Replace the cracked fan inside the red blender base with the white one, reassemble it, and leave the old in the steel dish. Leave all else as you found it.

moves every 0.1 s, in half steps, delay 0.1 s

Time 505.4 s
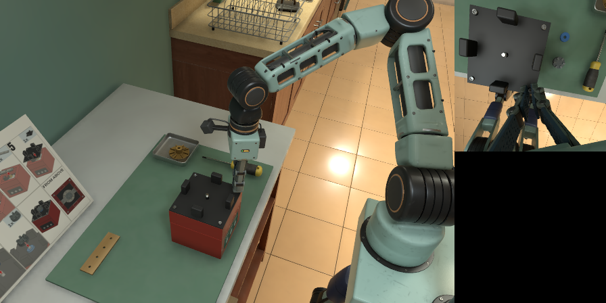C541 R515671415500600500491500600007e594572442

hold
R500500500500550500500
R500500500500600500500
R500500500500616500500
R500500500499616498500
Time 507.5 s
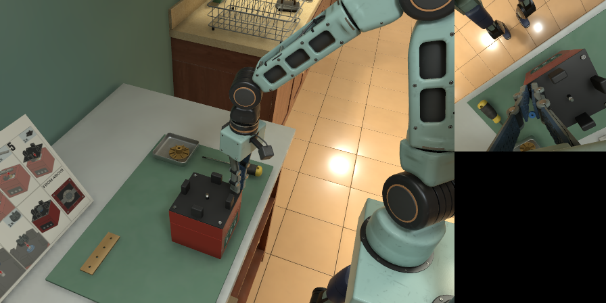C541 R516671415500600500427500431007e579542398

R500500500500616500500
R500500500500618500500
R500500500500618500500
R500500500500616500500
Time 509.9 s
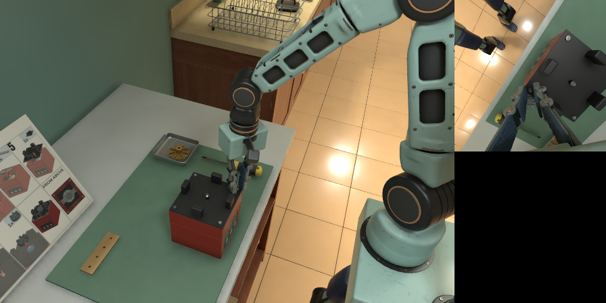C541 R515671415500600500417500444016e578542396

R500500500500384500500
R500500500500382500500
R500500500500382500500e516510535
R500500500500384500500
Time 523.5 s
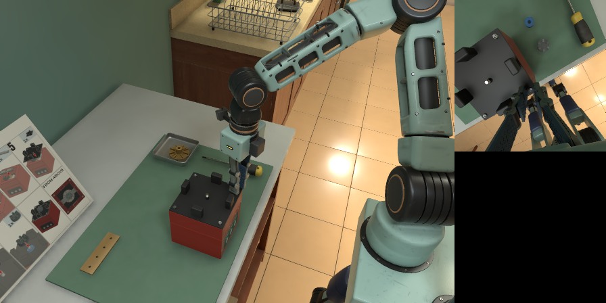C541 R516671415500600500553500585016e592562432

R500502500500400500484
R500502500500484500500
R499500498500570500500
R500500500502610499500e488452459
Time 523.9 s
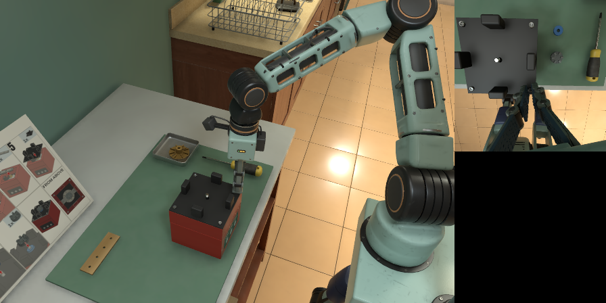C541 R516671415500600500517500599008e593569439

R500500500500618500500
R500500500500616500500
R500500500500618500500
R500500500499618498500
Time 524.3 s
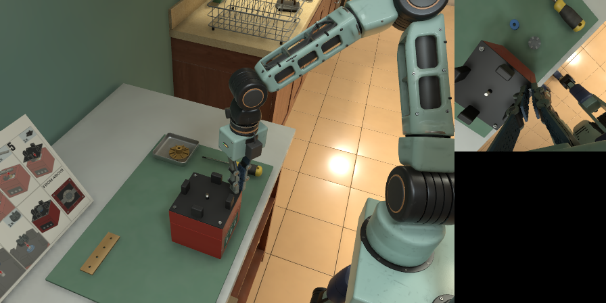C541 R516671415500600500587500549008e591559429

R500500500499616498500
R500500500502616499500
R500500500502616499500e480470448
R500500500500618500500
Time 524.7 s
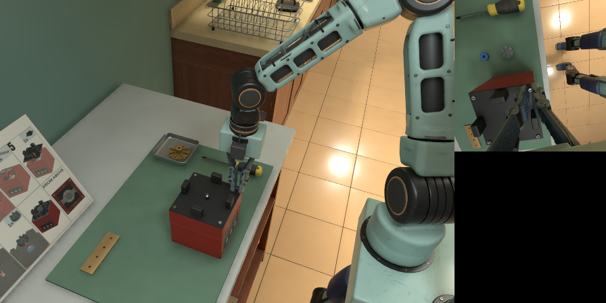C541 R516671415500600500593500463008e587550417

R500500500500616500500
R500500500499616498500
R500500500499618498500e484488463
R500500500500616500500
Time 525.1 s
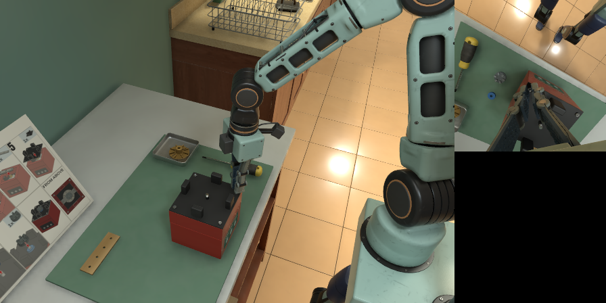C541 R516671415500600500530500404008e582545407

R500500500500616500500
R500500500500616500500
R500500500499618498500e487492477
R500500500500616500500
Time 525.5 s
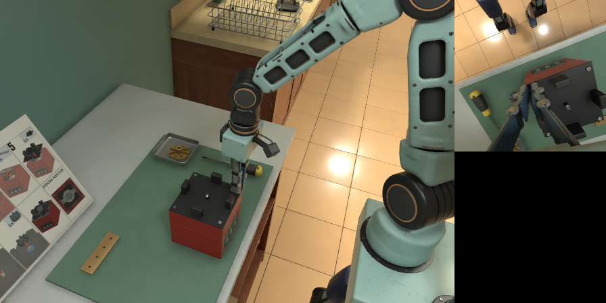C541 R516671415500600500454500411008e579543399

R500500500500618500500
R500500500500618500500
R500500500500616500500
R500500500500616500500e495498487
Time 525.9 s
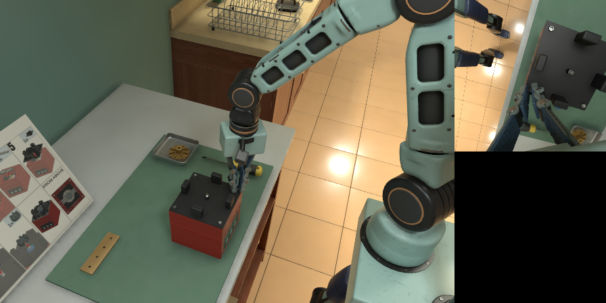C541 R516671415500600500400500491008e576541394

R500500500500618500500
R500500500500618500500
R500500500500616500500
R500500500500616500500
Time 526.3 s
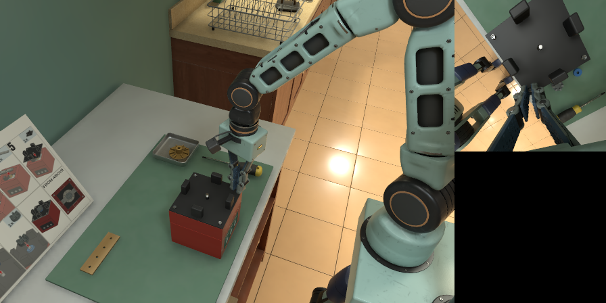C541 R516671415500600500430500571008e575541391

R500500500500610500500
R500500500500568500500
R500500500500522500500
R500500500500504500500
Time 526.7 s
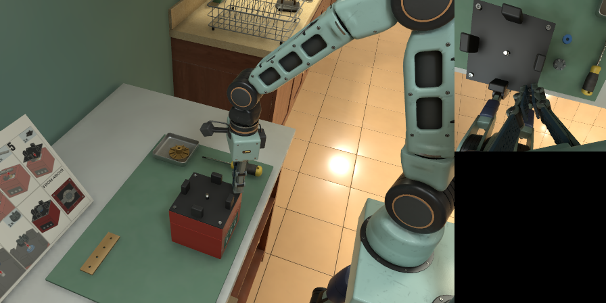C541 R516671415500600500486500599008e573541388

hold
hold
R500498500500500500510
R500498500500500500508
hold
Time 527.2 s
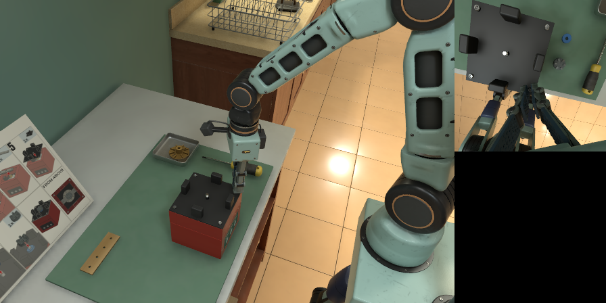C541 R516671415500600500487500599008e573541388

hold
hold
hold
R504480511493498505536
R515462527485500512500
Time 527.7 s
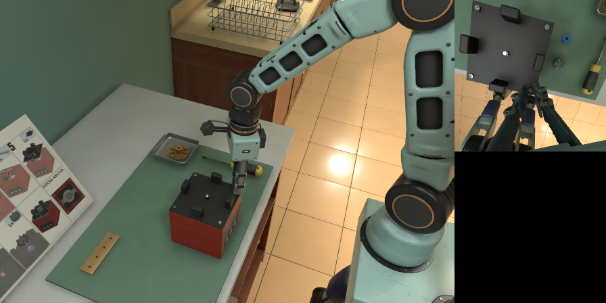C541 R516671415500600499486501599016e573541388

R540468558476500522500
R564486587471500531500e549500543
R583504603472500539500e551508564
R594516603479502545500e554518578
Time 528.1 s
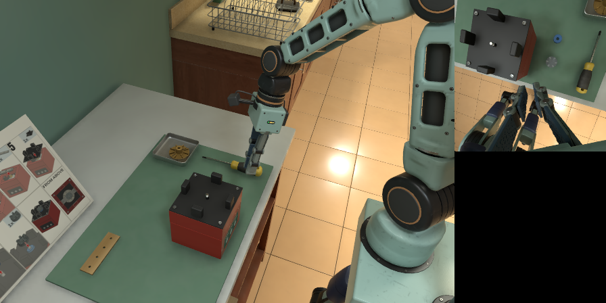C541 R526665430481596482485516598016e583539392

R601530598487504550500
R600540596495506558500
R586554589506512566500
R566564582516520575500
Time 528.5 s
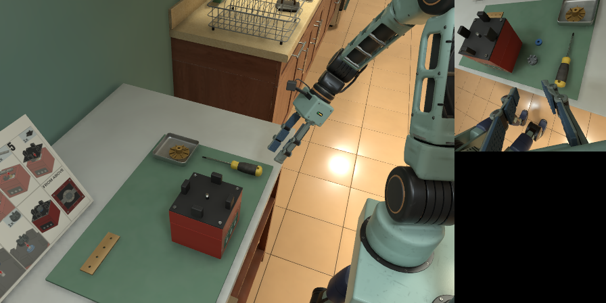C541 R547672451443579476482517597052e597546412

R510564558518534574500
R452562542517548571500e617642596
R411558526514554563500e569658595
R388552516511552556500e508674598
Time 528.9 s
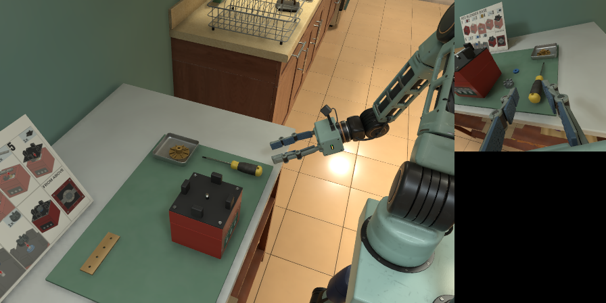C541 R548684462410543500501501600052e625572436

R397548506509544544500e484672581
R427542500507534529500e495650549
R461528498507520517500e504604522
R483516496
